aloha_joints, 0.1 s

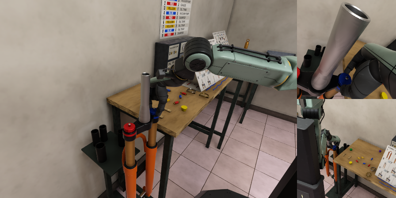R joints -22 -11 111 -28 -75 63, 486 76 303, 8 11 -99, 79 -61 0, 17, tips 13 31 148, 20 80 150, 9 54 76, -14 51 67. Torso joints 819. Base. Camera 300 551 622, 35 -80 -48, -91 -42 3
[-0.378, -0.200, 1.941, -0.497, -1.304, 1.108, 0.15, 0.013, 0.031, 0.148, 0.020, 0.080, 0.150, 0.009, 0.054, 0.076, -0.014, 0.051, 0.067, 0.819, 0.000, 0.000, 0.000]

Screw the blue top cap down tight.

[-0.373, -0.205, 1.945, -0.495, -1.301, 1.104, 0.02, 0.016, 0.036, 0.147, 0.021, 0.075, 0.149, 0.009, 0.054, 0.076, -0.014, 0.051, 0.067, 0.819, 0.000, 0.000, 0.000]
